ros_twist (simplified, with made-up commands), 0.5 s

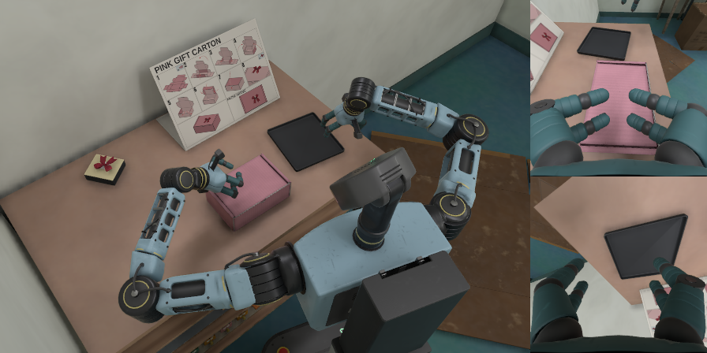R 534 -201 951, 34 -4 -94, 10 99 0, 91, tips 18 -54 131, 19 54 131, -19 54 131, -19 -54 131. L 462 173 951, 27 -77 -57, -94 -33 0, 21, tips 19 19 109, 19 -18 109, -19 -19 109, -19 18 109. Base. Camera -367 414 2072, 56 -23 -79, -35 -94 2

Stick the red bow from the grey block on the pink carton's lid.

right_twist: {linear: {x: -0.001, y: 0.000, z: 0.000}, angular: {x: 0.00, y: 0.00, z: 0.00}}
right_gripper: {position: 0.091}
right_thumb: {thumb_x: 0.000, thumb_y: 0.000, thumb_z: 0.000}
right_index: {index_x: 0.000, index_y: 0.000, index_z: 0.000}
right_middle: {middle_x: 0.000, middle_y: 0.000, middle_z: 0.000}
right_ring: {ring_x: 0.000, ring_y: 0.000, ring_z: 0.000}
left_twist: {linear: {x: 0.000, y: 0.000, z: 0.000}, angular: {x: 0.00, y: 0.00, z: 0.00}}
left_gripper: {position: 0.021}
left_thumb: {thumb_x: 0.000, thumb_y: 0.000, thumb_z: 0.000}
left_index: {index_x: 0.000, index_y: 0.000, index_z: 0.000}
left_middle: {middle_x: 0.000, middle_y: 0.000, middle_z: 0.000}
left_ring: {ring_x: 0.000, ring_y: 0.000, ring_z: 0.000}
cmd_vel: {linear: {x: -0.006, y: 0.082}, angular: {z: -0.592}}
